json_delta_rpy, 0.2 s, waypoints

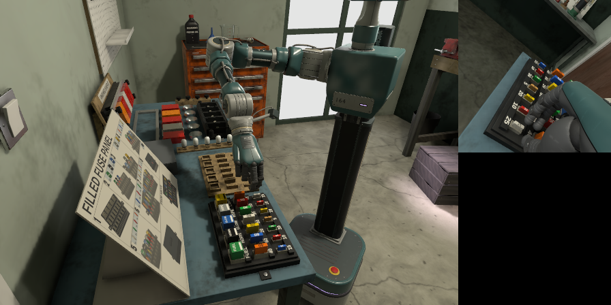R 552 -105 75, 5 6 -100, 65 75 8, 13, tips 15 33 124, 23 61 125, 6 61 126, -10 41 66, -22 40 59. Camera 1115 226 556, -70 -51 -51, -59 81 0

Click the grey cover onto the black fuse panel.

{"arm": {"position": {"x": 0.4, "y": -2.6, "z": 29.0}, "rotation": {"roll": -0.6, "pitch": -0.6, "yaw": 0.3}, "grip": 0.27, "thumb": {"thumb_x": 0.0, "thumb_y": -7.0, "thumb_z": 0.0}, "index": {"index_x": 0.0, "index_y": 6.9, "index_z": 0.0}, "middle": {"middle_x": 0.0, "middle_y": 5.9, "middle_z": 0.0}, "ring": {"ring_x": 0.0, "ring_y": 0.3, "ring_z": 0.0}, "little": {"little_x": 0.2, "little_y": 0.0, "little_z": -0.3}}}
